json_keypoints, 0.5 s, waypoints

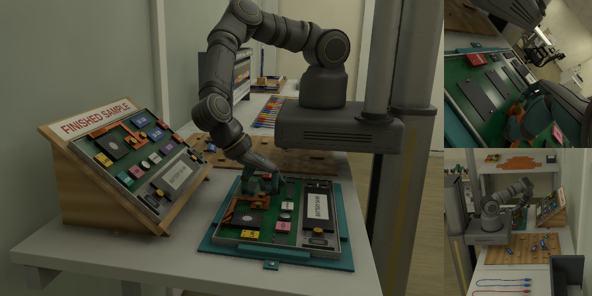R 181 360 782, 0 -1 -100, -99 -14 0, 18, tips 13 18 91, 14 61 92, 5 36 61. Base. Camera 91 1098 1124, 22 -93 -30, -97 -23 -1
{"arm": {"points": [181.1, 360.4, 901.7, 199.4, 362.4, 781.6, 162.3, 357.0, 781.7], "thumb": [13.3, 18.3, 90.7], "index": [14.3, 60.5, 91.8], "middle": [5.5, 36.4, 60.6]}, "base": [0.0, 0.0, 0.000]}

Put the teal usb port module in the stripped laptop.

{"arm": {"points": [184.4, 356.6, 923.1, 203.1, 358.7, 803.0, 165.2, 353.1, 803.1], "thumb": [13.5, 18.2, 90.6], "index": [14.8, 60.5, 91.8], "middle": [5.5, 36.4, 62.0]}}
